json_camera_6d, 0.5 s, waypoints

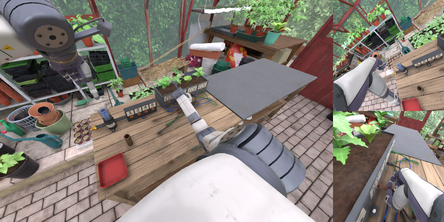R 137 -84 921, -17 34 92, 92 -29 27, 0, tips 15 39 105, 20 55 110, 7 45 62, -10 43 56, -22 42 51. L -257 -80 378, 0 68 74, 63 57 -52, 96, tips 15 12 123, 21 -106 124, 4 -106 125, -13 -107 122, -28 -104 102. Base. Camera 1453, 0 -68 -73
{"right": {"position": [0.137, -0.084, 0.921], "rotation": [-0.367, -0.892, 0.265, 0.915, -0.295, 0.274], "gripper": 0.000, "thumb": [0.015, 0.039, 0.105], "index": [0.020, 0.055, 0.110], "middle": [0.007, 0.045, 0.062], "ring": [-0.010, 0.043, 0.056], "little": [-0.022, 0.042, 0.051]}, "left": {"position": [-0.257, -0.080, 0.378], "rotation": [0.773, -0.466, 0.430, 0.634, 0.569, -0.524], "gripper": 0.096, "thumb": [0.015, 0.012, 0.123], "index": [0.021, -0.106, 0.124], "middle": [0.004, -0.106, 0.125], "ring": [-0.013, -0.107, 0.122], "little": [-0.028, -0.104, 0.102]}, "base": [0.000, 0.000, 0.000]}

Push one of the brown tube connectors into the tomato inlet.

{"right": {"position": [0.123, -0.095, 0.927], "rotation": [-0.373, -0.893, 0.251, 0.912, -0.303, 0.278], "gripper": 0.001, "thumb": [0.019, 0.048, 0.100], "index": [0.021, 0.042, 0.101], "middle": [0.007, 0.044, 0.063], "ring": [-0.011, 0.043, 0.056], "little": [-0.021, 0.041, 0.052]}, "left": {"position": [-0.259, -0.081, 0.381], "rotation": [0.773, -0.467, 0.430, 0.634, 0.567, -0.526], "gripper": 0.096, "thumb": [0.015, 0.012, 0.123], "index": [0.021, -0.106, 0.124], "middle": [0.004, -0.106, 0.125], "ring": [-0.013, -0.107, 0.122], "little": [-0.028, -0.104, 0.102]}, "base": [0.000, 0.000, 0.000]}
